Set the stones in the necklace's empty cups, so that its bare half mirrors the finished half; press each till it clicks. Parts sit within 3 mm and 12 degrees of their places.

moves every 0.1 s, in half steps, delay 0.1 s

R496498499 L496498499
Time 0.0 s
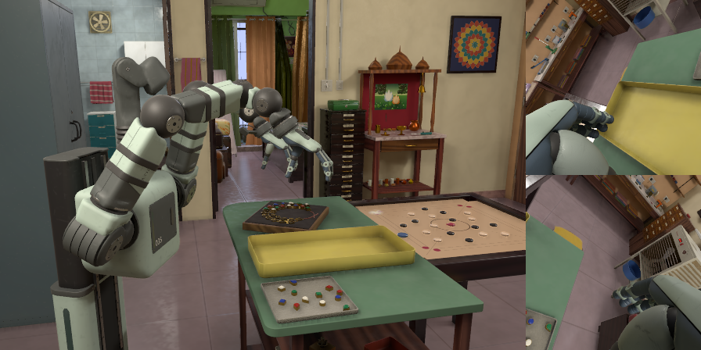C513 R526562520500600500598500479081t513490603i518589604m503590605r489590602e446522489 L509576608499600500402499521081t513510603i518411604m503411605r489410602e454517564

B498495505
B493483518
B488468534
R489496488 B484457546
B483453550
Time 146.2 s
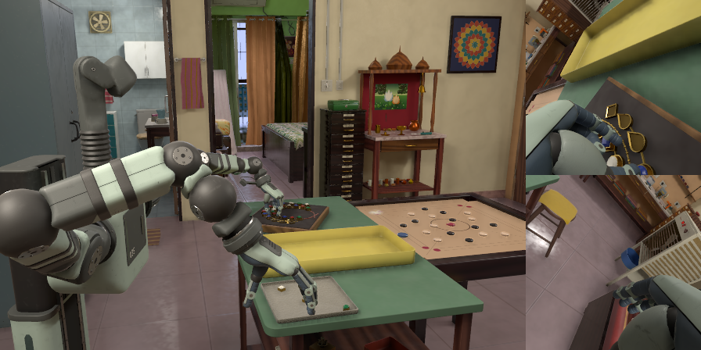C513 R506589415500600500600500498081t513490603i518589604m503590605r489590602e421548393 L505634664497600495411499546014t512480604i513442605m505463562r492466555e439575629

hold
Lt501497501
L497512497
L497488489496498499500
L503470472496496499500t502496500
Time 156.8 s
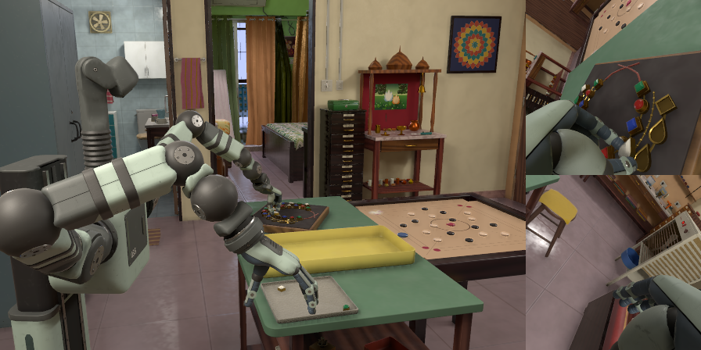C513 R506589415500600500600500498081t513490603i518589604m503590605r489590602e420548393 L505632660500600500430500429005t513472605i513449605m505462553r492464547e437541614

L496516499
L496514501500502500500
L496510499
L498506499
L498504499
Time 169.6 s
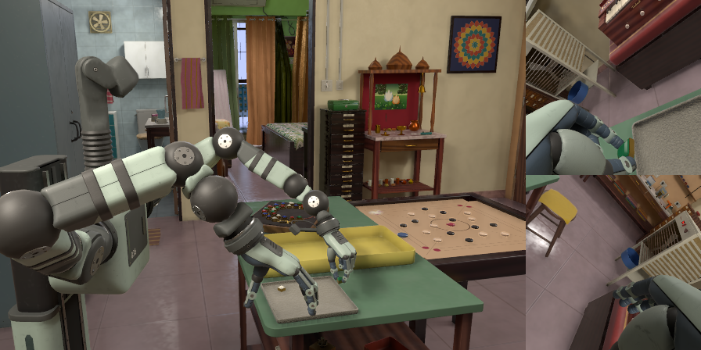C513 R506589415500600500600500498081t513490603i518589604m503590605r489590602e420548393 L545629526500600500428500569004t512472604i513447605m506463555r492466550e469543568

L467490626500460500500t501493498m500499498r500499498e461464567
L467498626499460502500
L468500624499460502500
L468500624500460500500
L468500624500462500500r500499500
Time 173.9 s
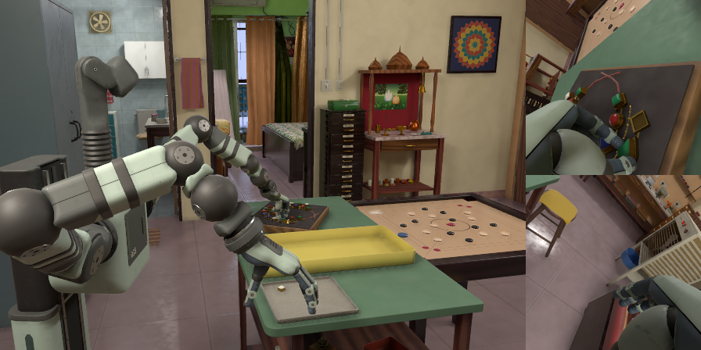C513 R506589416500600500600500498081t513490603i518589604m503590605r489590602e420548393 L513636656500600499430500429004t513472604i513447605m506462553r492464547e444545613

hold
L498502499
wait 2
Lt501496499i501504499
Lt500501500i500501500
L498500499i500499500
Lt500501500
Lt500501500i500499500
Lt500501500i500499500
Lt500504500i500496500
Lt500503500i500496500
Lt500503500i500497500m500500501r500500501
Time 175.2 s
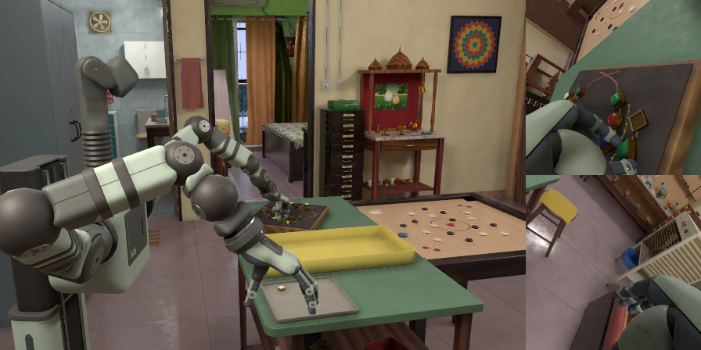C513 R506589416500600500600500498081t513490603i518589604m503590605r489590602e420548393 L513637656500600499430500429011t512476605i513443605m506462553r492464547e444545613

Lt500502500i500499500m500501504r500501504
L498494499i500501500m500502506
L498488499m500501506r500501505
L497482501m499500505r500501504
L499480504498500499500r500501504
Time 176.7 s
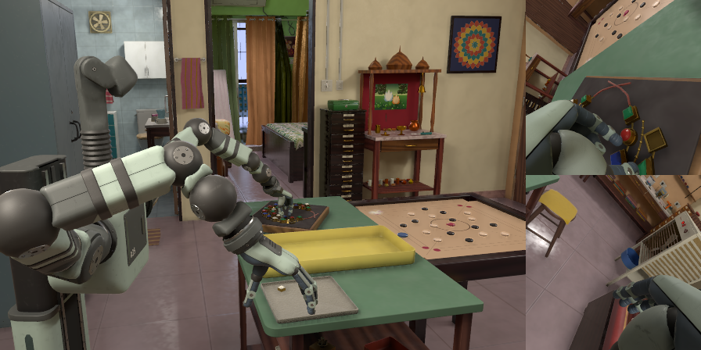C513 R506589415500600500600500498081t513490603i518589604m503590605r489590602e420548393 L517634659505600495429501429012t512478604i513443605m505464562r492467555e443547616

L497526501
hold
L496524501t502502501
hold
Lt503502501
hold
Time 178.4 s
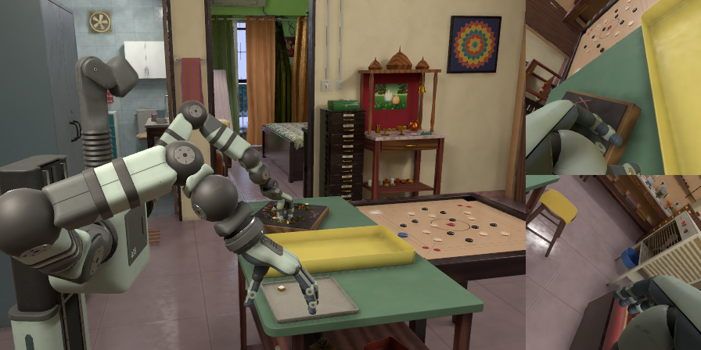C513 R506589415500600500600500498081t513490603i518589604m503590605r489590602e420548393 L515627623504600496428500430013t513479605i513443605m505464562r492467555e442532601

L491500379501502503500
L493500380501502503500
L493500380
L491500379499502502500
L491500379
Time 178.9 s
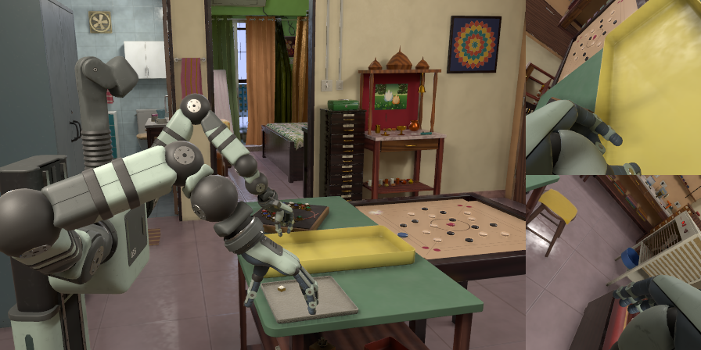C513 R506589415500600500600500498081t513490603i518589604m503590605r489590602e420548393 L512627588502600498427500432013t513479605i513443605m505464562r492467555e449525578

L490500381499502502500
L492500382501502503500
L492502382501504503500
L492506382
L491514392
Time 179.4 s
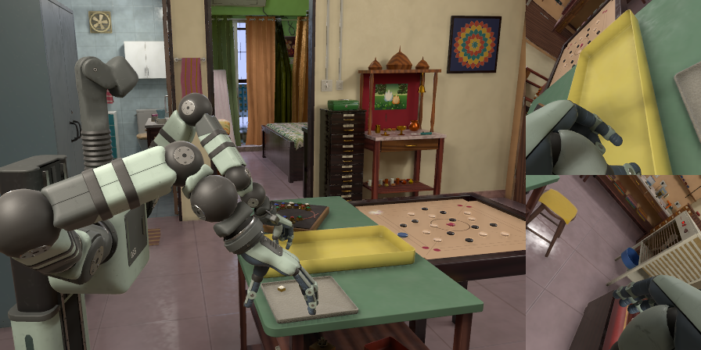C513 R506589415500600500600500498081t513490603i518589604m503590605r489590602e420548393 L511627555501600499425500433013t513479605i513443605m505464562r492467555e452526554

L492522409500502500500
L494528433501502503500
L497532459
L498530480
L500520494
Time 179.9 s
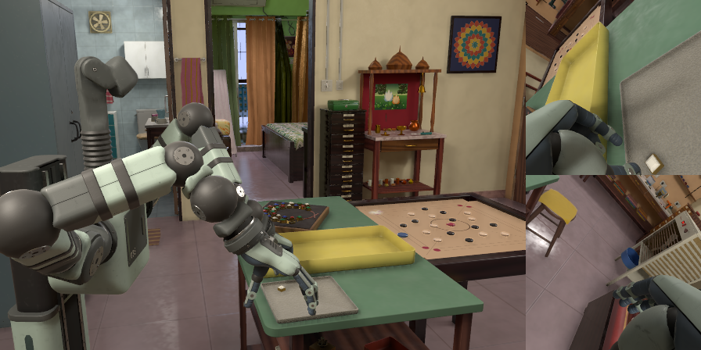C513 R506589415500600500600500498081t513490603i518589604m503590605r489590602e421548393 L509634536500600500425500434013t513479605i513443605m505464562r492467555e455532541

L500508500
L497502501500502500500
L497500503
hold
hold
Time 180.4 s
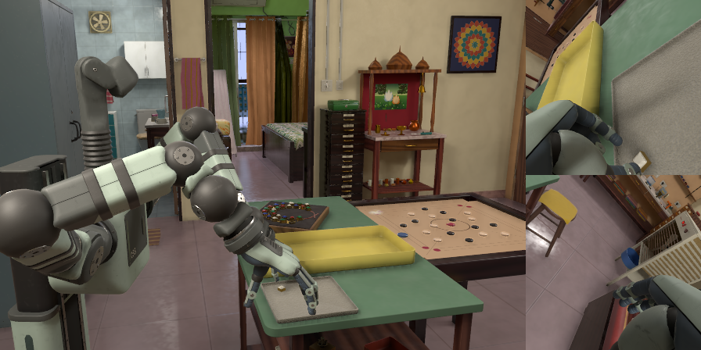C513 R506589415500600500600500498081t513490603i518589604m503590605r489590602e420548393 L510636536500600500424500435013t513479605i513443605m505464562r492467555e456533541

hold
hold
L499500504
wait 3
L497502503
L496508505
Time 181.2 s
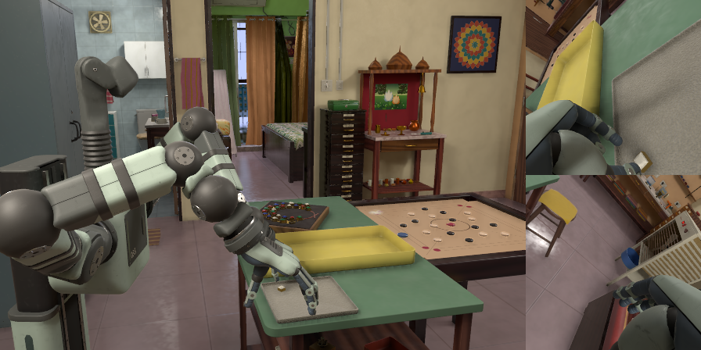C513 R506589415500600500600500498081t513490603i518589604m503590605r489590602e420548393 L510636536500600500424500435013t513479605i513443605m505464562r492467555e456533541

L496518505
L497526503
L497526503e521522499
L497522501e523520507
L497514503e520518509
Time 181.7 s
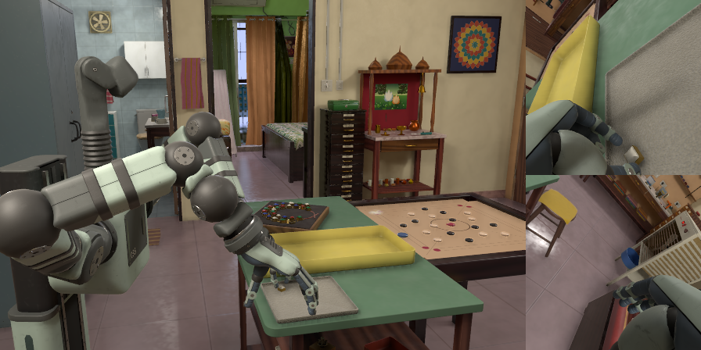C513 R506589415500600500600500498081t513490603i518589604m503590605r489590602e420548393 L509642536500600500424500435013t513479605i513443605m505464562r492467555e461537541

L499510502e515514507
L499506502e510510503
L497502501e506506502
hold
hold
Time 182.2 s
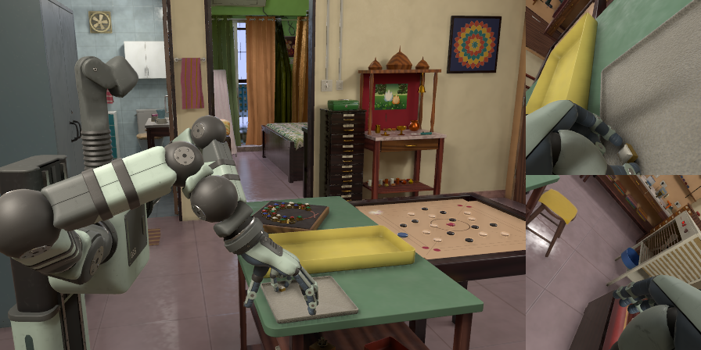C513 R506589415500600500600500498081t513490603i518589604m503590605r489590602e420548393 L509644536500600500424500435013t513479605i513443605m505464562r492467555e462538542

hold
Lt500496500i500503500
L499500502t500495500i500504500
Li500504500
Lt500496500i500504500
L497500501t499496500i500504500
Lt499496500i500505500
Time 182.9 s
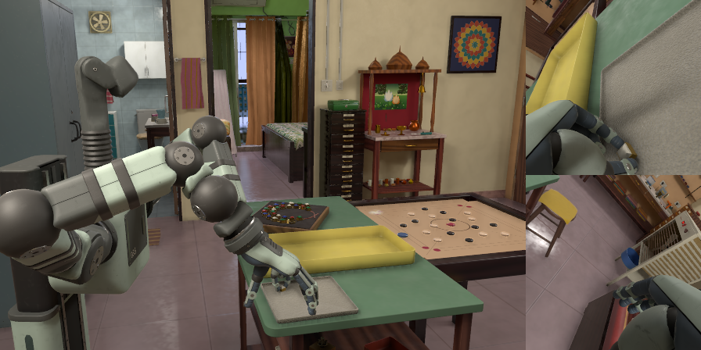C513 R506589415500600500600500498081t513490603i518589604m503590605r489590602e420548393 L509644536500600500424500435006t513474605i513447605m505464563r492467555e463538543

Lt500499499i500502499
Lt501495498i501506498m500500499r500500499
Lt501492497i501508497m500500497r500500497
hold
L499494504t501492498m500500497
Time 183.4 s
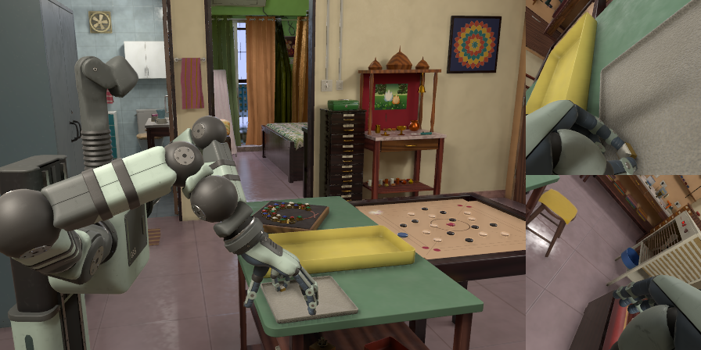C513 R506589415500600500600500498081t513490603i518589604m503590605r489590602e420548393 L509644536500600500424500435004t513473604i513449605m505464560r492466553e463539542

L497488503m500500497r500500498
L498474506r500500498
L498456512501504498500m500500497r500500498
L501442530501506498500
L505436556500506500500m500500497r500500498
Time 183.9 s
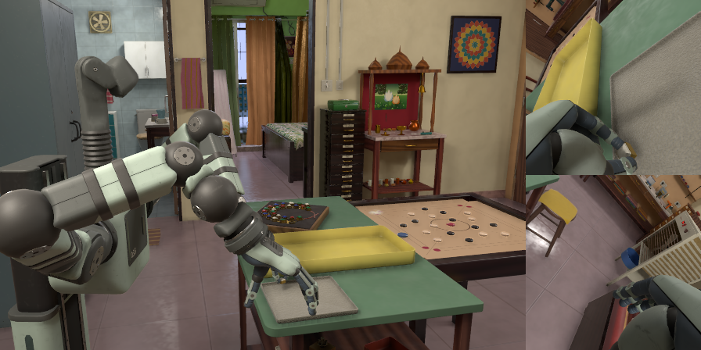C513 R506589415500600500600500498081t513490603i518589604m503590605r489590602e420548393 L509636539500600500423500437004t513473604i513449605m505463557r492467550e458532547

L508442585500506500500
L509458608498508499500
L511476621500508500500m500499498r500499498
L512490626500508500500
L512496626501508498500
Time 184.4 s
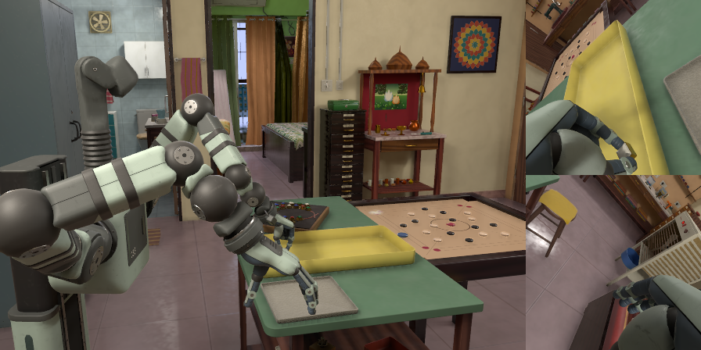C513 R506589415500600500600500498081t513490603i518589604m503590605r489590602e420548393 L512626567500600500418500442004t513473604i513449605m505463554r492466548e451525571

L510498625501506498500
L512498626501506498500m500500499r500499500
L511500628502508501500e473524594
L511500628502508501500
L510498625501508498500
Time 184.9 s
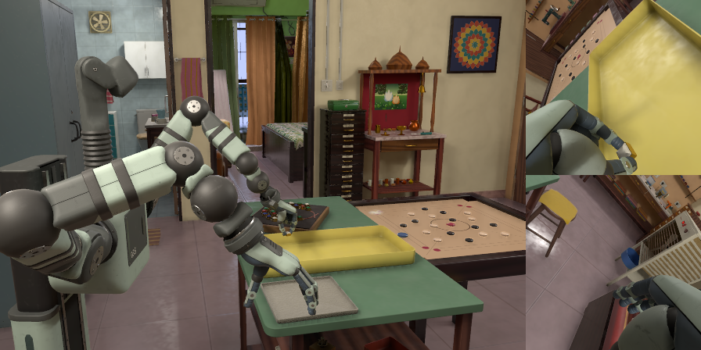C513 R506589415500600500600500498081t513490603i518589604m503590605r489590602e420548393 L516627601500600500415499448004t513473604i513449605m505462552r492465547e444530596

L510498625501508498500
L510498625503508499500
L510498625503508499500
L510500623502508501500
L509502614502506501500
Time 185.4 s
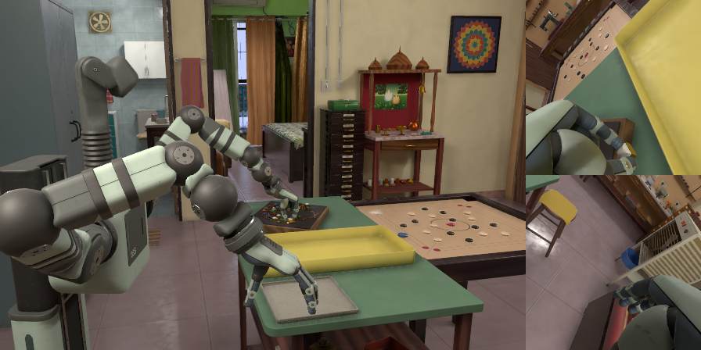C513 R506589415500600500600500498081t513490603i518589604m503590605r489590602e420548393 L519627631500600500412500453004t513473604i513449605m505462552r492465547e439537609

L507506601503506499500
L506508580501506498500
L504510558500506500500
L501510536
L501510517501502498500
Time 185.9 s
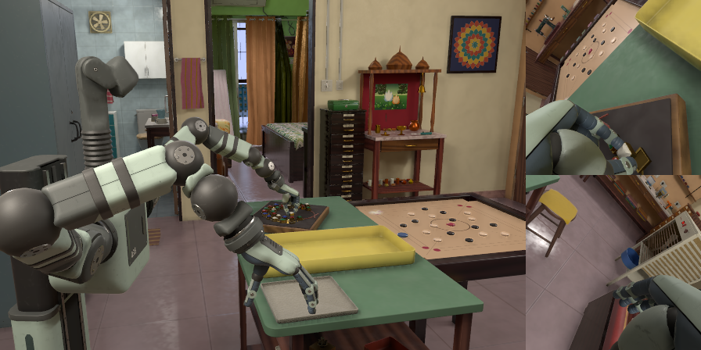C513 R506589416500600500600500498081t513490603i518589604m503590605r489590602e420548393 L521630654500600500409499458004t513473604i513449605m505462552r492465547e441548617

L501506504
hold
hold
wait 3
L497496497
hold
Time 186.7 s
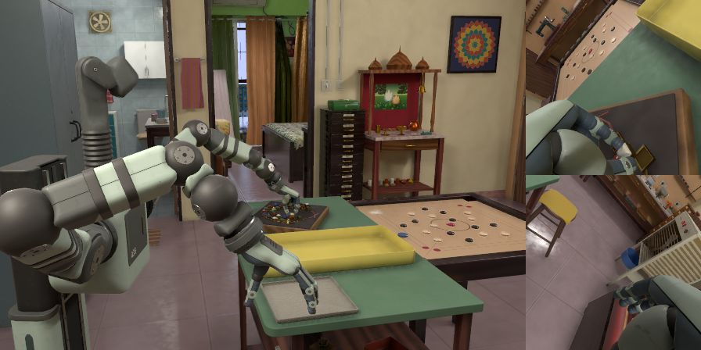C513 R506589416500600500600500498081t513490603i518589604m503590605r489590602e420548393 L521631654501600500409500459004t513473604i513449605m505462552r492465547e441548618

L497498497
hold
hold
L498504499
L498510499
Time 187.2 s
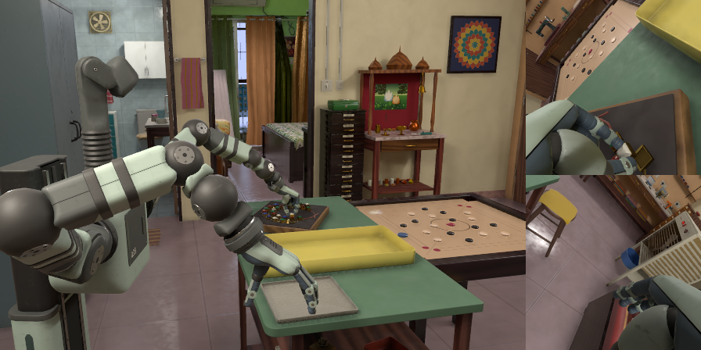C513 R506589416500600500600500498081t513490603i518589604m503590605r489590602e420548393 L521631654501600500409501459004t513473604i513449605m505462552r492465547e441549618

L498516499499498502500
L501516498
L501512498
L498510499
L498506499
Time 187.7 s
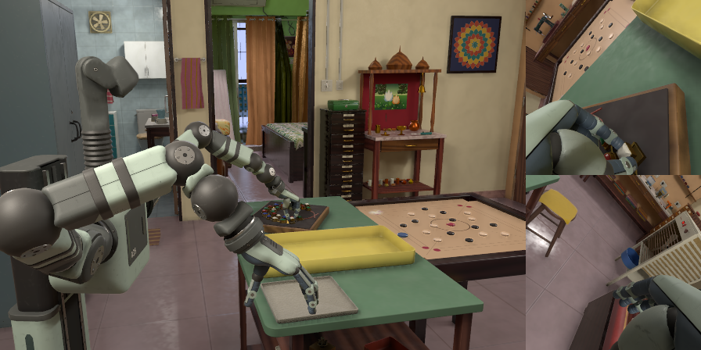C513 R506589416500600500600500498081t513490603i518589604m503590605r489590602e420548393 L522635654500600499409499458004t513473604i513449605m505462552r492465547e443551618

L498504499
L498504499
L496504499
L496502499
L498500499
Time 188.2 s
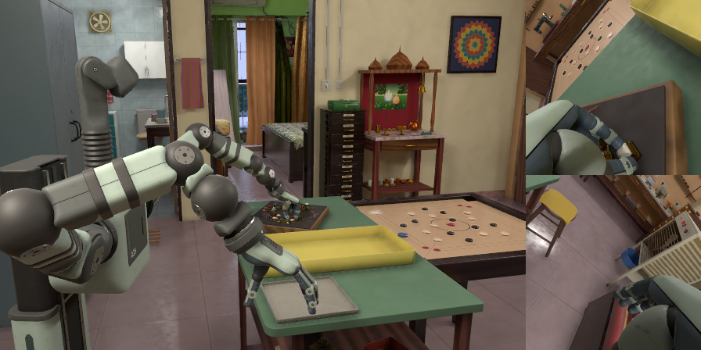C513 R506589416500600500600500498081t513490603i518589604m503590605r489590602e420548393 L522636654500600500409500458004t513472604i513449605m505462552r492465547e443551618

L498500499
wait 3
Lt501494498i501506498r500499499
Lt500498500i500502500r500499500
Lt500501500i500499500r500501500
Lr500501501
Lt500501500i500499500
Lt500501500i500499500
Lt500503500i500497500
Lt500504500i500496500
Lt500503500i500497500m500500501
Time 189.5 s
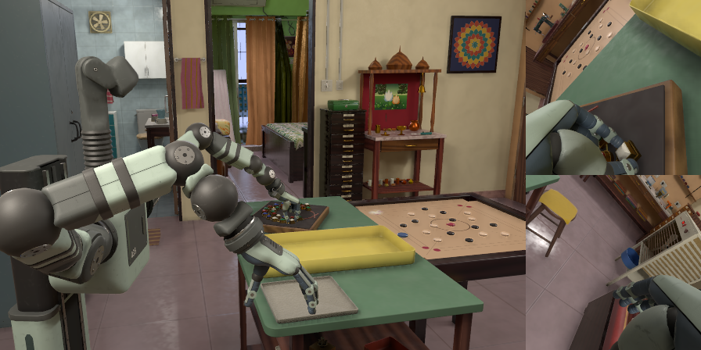C513 R506589416500600500600500498081t513490603i518589604m503590605r489590602e420548393 L522637654500600499409500458010t513476604i513445605m505462552r492465548e443551618

Lt500502500m500501505r500501503
L498496499t500501500m500502506r500501505
L498490499m500501506r500501505
L498484499t500501500m500500504r500500505
L500480500m500499504
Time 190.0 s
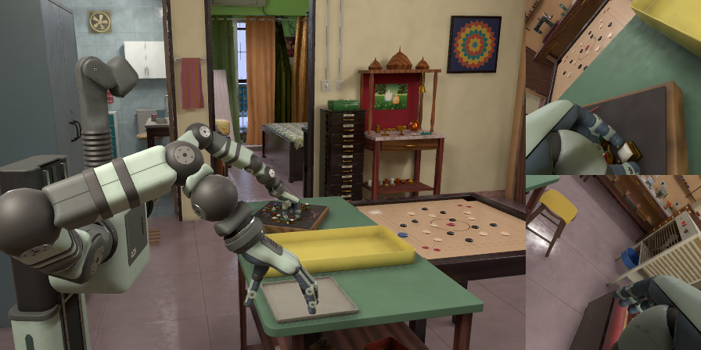C513 R506589416500600500600500498081t513490603i518589604m503590605r489590602e420548393 L522636654500600499409500458012t513478604i513443605m505464558r492466553e443551618

L504482501497500497500
L511486506493500496500
L517492512489500494500m500500501
L515498511
L510504508
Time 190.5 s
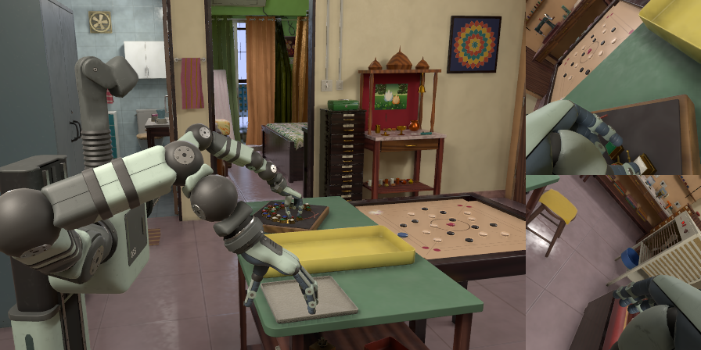C513 R506589416500600500600500498081t513490603i518589604m503590605r489590602e420548393 L525633656503600494409500458013t513478604i513443605m506464562r492466555e444553619

L506504502
L501506498
L499510497
L496514499
L496520501
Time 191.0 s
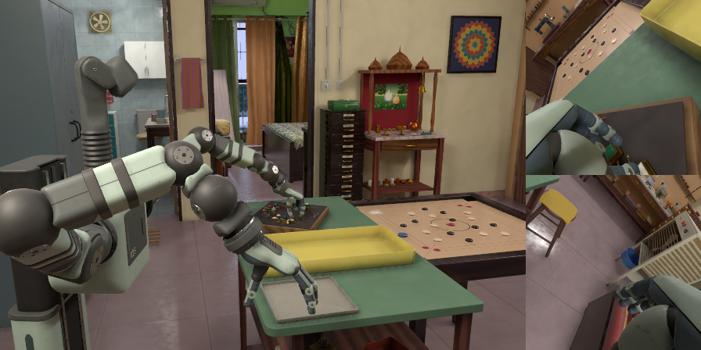C513 R506589415500600500600500498081t513490603i518589604m503590605r489590602e420548393 L526634656503600494409501458012t512478604i513443605m506464562r492466555e445555619

L496524501
L496524501t501501501
hold
hold
L494494500t502504501i500497500
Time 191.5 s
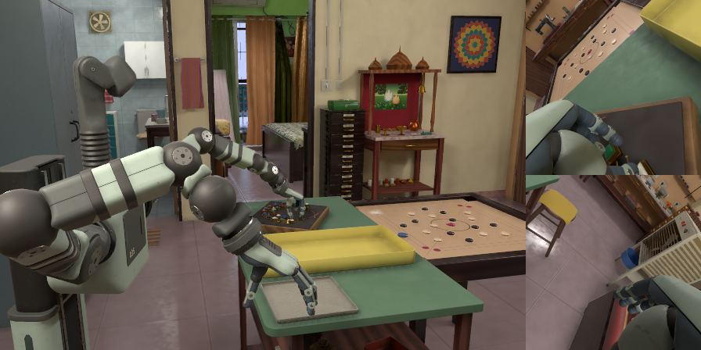C513 R506589415500600500600500498081t513490603i518589604m503590605r489590602e421548393 L526634656504600494409501458012t511478604i513443605m506464562r492466555e446555619

L490464497t502508501i499494500
L483436488503500499500t501512500i499491500
L464424474504500499500t500511500i500489500e454444491
L442424454504500501500t499511500i500489500
L427434440503500503500t499510500i500488500
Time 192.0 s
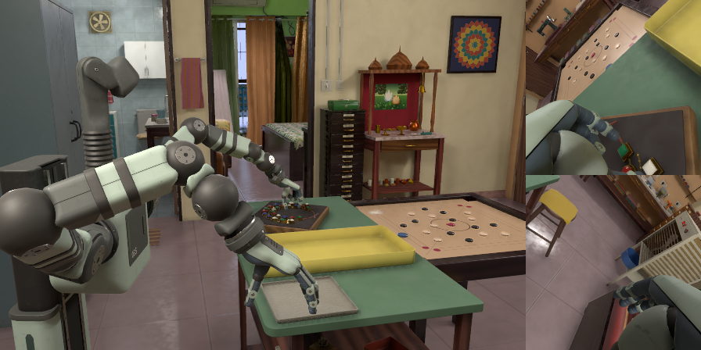C513 R506589416500600500600500498081t513490603i518589604m503590605r489590602e420548393 L519620650502600496409500458031t513491605i512431605m506464562r492466555e435543617

L427452440505500504500t500511500i500488500e438430465
L435468447t500512500i500488500e468426437
L448478458503500503500t500512499i500489499e493432424
L461484466t500510498i500492498e503450434
L473492479502500501500e504472457
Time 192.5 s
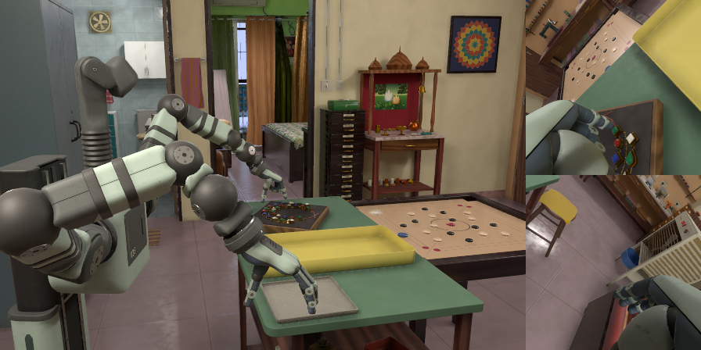C513 R506589415500600500600500498081t513490603i518589604m503590605r489590602e421548393 L504611639500600499409500458055t512507604i512414605m506464562r492466555e426527605

L484496491e506486477
hold
L498500499
hold
hold
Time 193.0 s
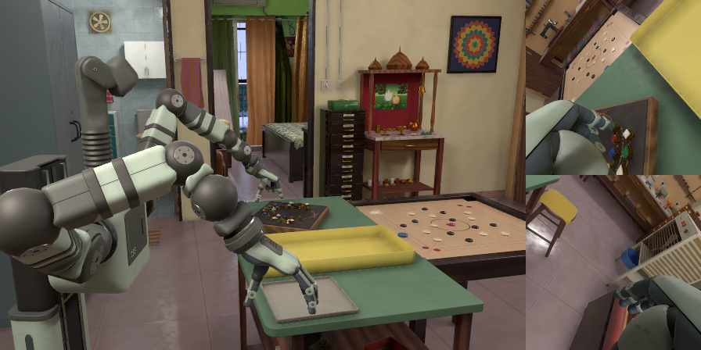C513 R506589416500600500600500498081t513490603i518589604m503590605r489590602e421548393 L502611636500600500409500458059t513511603i512415605m506464562r492466555e426523599

hold
hold
hold
hold
hold
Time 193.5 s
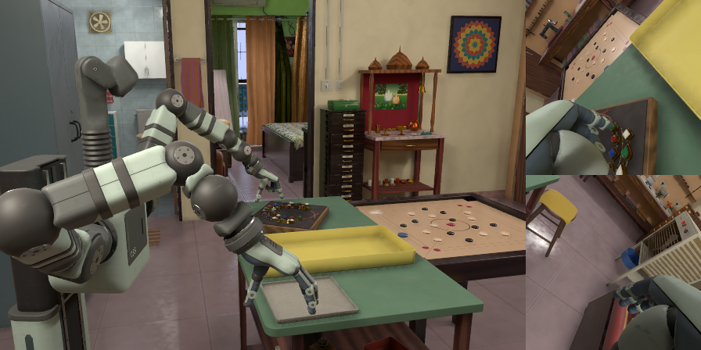C513 R506589415500600500600500498081t513490603i518589604m503590605r489590602e421548393 L502611636500600500409500458059t513511603i512415605m506464562r492466555e426523599

hold
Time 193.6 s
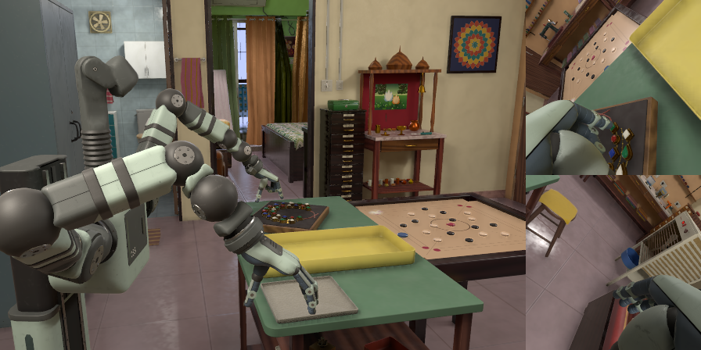C513 R506589415500600500600500498081t513490603i518589604m503590605r489590602e421548393 L502611636500600500409500458059t513511603i512415605m506464562r492466555e426523599

hold
hold
hold
hold
hold
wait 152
done
